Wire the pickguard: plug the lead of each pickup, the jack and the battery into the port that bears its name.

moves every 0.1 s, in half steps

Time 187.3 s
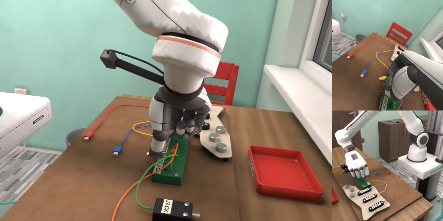C523 R501574377486599504522499598002t524549654i525584657m509562605r486557594l470555584e429457377

R500502497504500530500
hold
hold
R499498501
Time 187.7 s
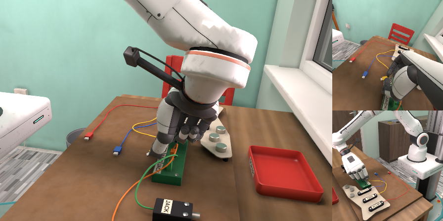C523 R500574377470595507522500598002t524549654i525584657m509562605r486557594l470555584e435462375

hold
hold
R496496501500494486500t500499500i500501499
R491496503499486473500t500496500i499504499
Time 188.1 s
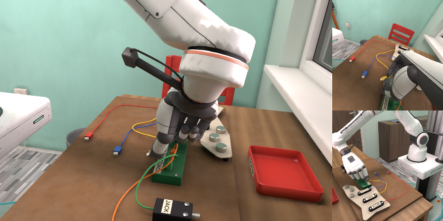C523 R501574377473596506520499598002t524549654i525584657m509562605r486557594l470555584e433461376

R489494503499484467500
R490498504499482467500
R491500503499482467500
R490502501499484467500
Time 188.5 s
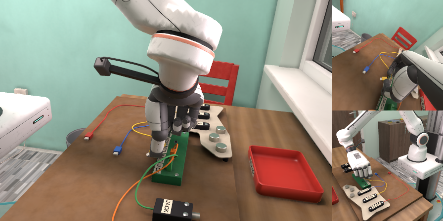C523 R500574378498600503506498600008t524546654i525588656m509562605r486557594l470555584e425454378

R490502501499484467500
R490504504499484467500
R493508504500484469500
R494508503499484470500
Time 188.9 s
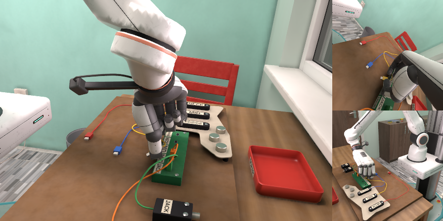C523 R500575378522598503494499600008t524546654i525588656m509562605r486557594l470555584e418450380

R497506500499490482500
R500506500
R501508501
R501508501
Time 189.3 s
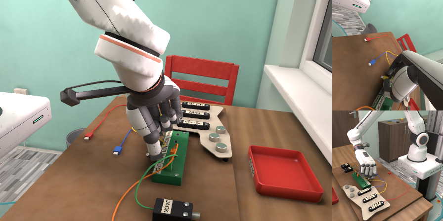C523 R500576378530595503489501599007t525547653i525588656m509562605r486557594l470555584e416449381

R501508501t499498502
hold
hold
hold
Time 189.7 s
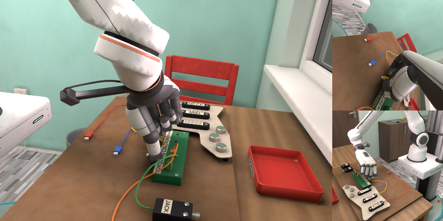C523 R500576378530595502490501599007t525546654i525588656m509562605r486557594l470555584e416449381

R501504501503510503500t499497503
R501500501503522503500
R501502501503526500500
R501502501503524500500
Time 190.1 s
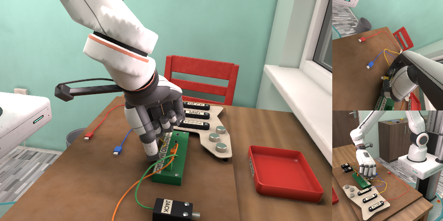C523 R500576378530595498505500600009t524544656i525588656m509562605r486557594l470555584e413447382

R499502501501516501500
R499502501500506500500t500500499
Rt501501498
hold
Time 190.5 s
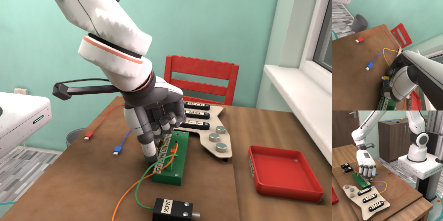C523 R500577378529596497510500599009t524544655i525588656m509562605r486557594l470555584e412447382

hold
Rt500502500i500499500
Rt500505500i501496500
hold
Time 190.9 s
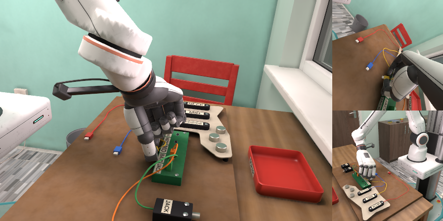C523 R500577378529596497510500599006t525546655i525587656m509562605r486557594l470555584e412447382

Rt500504500i501495500
Rt500503500i500496500
Ri500496500
Rt500499500i500495500
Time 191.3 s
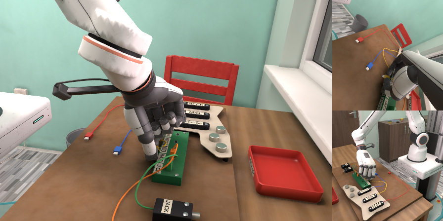C523 R500577378529596497510500599000t525550655i526582657m509562605r486557594l470555584e412447382

Rt500501499i500498499r500500499
Rt500504498i501496498m500500496r500501496l501501497
Rm500499495r500500496l501501496
Rr500500496
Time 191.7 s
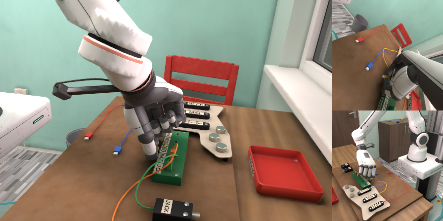C523 R500577378529596497510500599000t525551654i526580656m509562601r486557590l470556581e412447382

Rt500504498i500496498m500500495r500500496l500501497
Rt500505498i500495498m500500495r500500496l500501497
Rr500500496l501501497
R490494501m500500496r500501496l501501497
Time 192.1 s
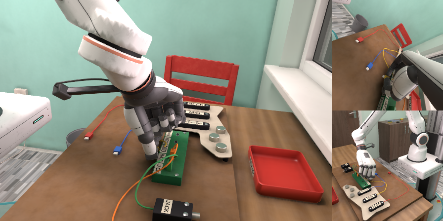C523 R500576378529596497510500599000t524551654i526580657m509561596r486557586l470557577e412447382

R482486504m500500496r500501496l500501497
R477482505499490501500
R476484507496476507500t501506498m500501496r499501497l500501497
R477488505494468508500
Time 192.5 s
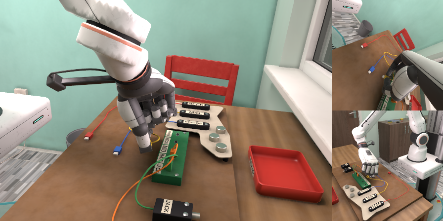C523 R496573379528596498502502600000t524551654i526580657m509562592r486558582l469559575e410445384

R477492505493466510500
R476494507494466511500m500502499r500502498l500500499
R477494508494466511500
R474494508494466511500
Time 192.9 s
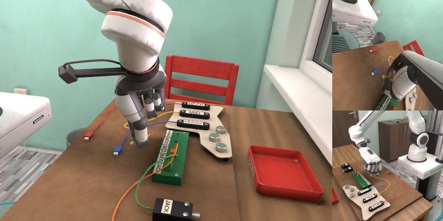C523 R491572381522598500475506597000t524551655i526581657m509564589r486560580l469559573e412446385

R472494508493466510500
R473496510493468510500
R474498508491468511500
R474500508493466513500
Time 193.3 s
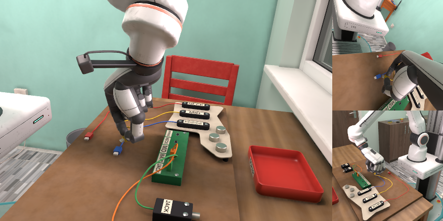C523 R484572383513599498448509585000t524551655i526581657m509564589r486560580l469559573e414447387

R473500510493466513500
R473500510493468510500
R476500510493468510500
R476502510491466511500
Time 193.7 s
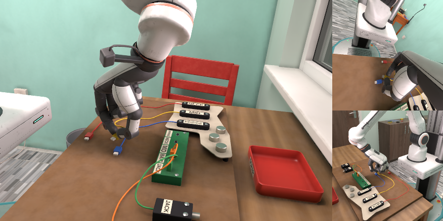C523 R478572385507600495428508568000t524551655i526581657m509564589r486560580l469559573e417448390

R476504510491466511500
R476504507491468511500
R479504507491468511500
R482506507491468511500
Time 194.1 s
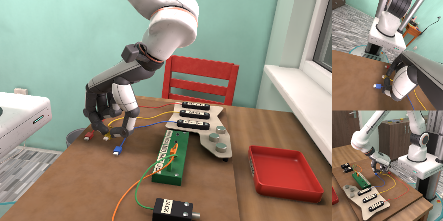C523 R473573387501599490414506550000t524551655i526581657m509564589r486560580l469559573e419448394

R483506505490468513500
R484506504489468511500
R486508505490470510500
R487512504493478507500
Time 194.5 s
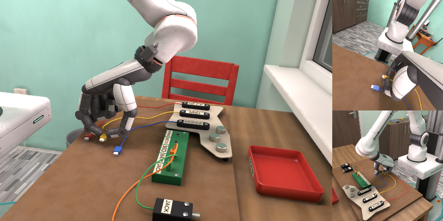C523 R470575388497598482404502527000t524551655i526581657m509564589r486560580l469559573e422450398

R490514501497488503500
R493508501
R497502500500500500500
hold
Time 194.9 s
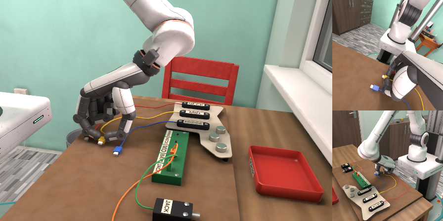C523 R469577388496598480402501522000t524551655i526581657m509564589r486560580l469559573e423450399

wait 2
R497500500
R497502500
R499502499
R499502499
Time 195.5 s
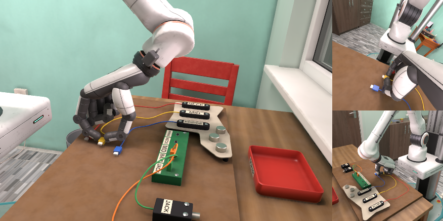C523 R468578388496598480402501522000t524551655i526581657m509564589r486560580l469559573e424451399

R499502499
R499504501
R499504501
R499498499
